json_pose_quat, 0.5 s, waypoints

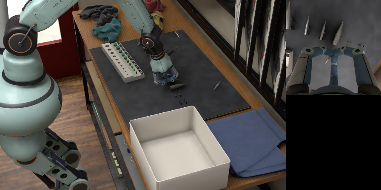R 524 -77 66, 29 3 -96, -17 -98 -8, 0, tips 0 -8 132, 6 5 132, -5 6 132. Base. Camera -45 -1430 1151, 25 74 -62, 94 -34 -3
{"arm": {"position": [0.524, -0.077, 0.066], "rotation": [0.026, -0.985, 0.089, -0.145], "gripper": 0.000, "thumb": [0.000, -0.008, 0.132], "index": [0.006, 0.005, 0.132], "middle": [-0.005, 0.006, 0.132]}, "base": [0.000, 0.000, 0.000]}

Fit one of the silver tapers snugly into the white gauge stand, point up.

{"arm": {"position": [0.481, -0.031, 0.083], "rotation": [-0.082, -0.943, 0.163, -0.278], "thumb": [0.000, -0.005, 0.130], "index": [0.003, 0.001, 0.129], "middle": [-0.003, 0.002, 0.129]}}
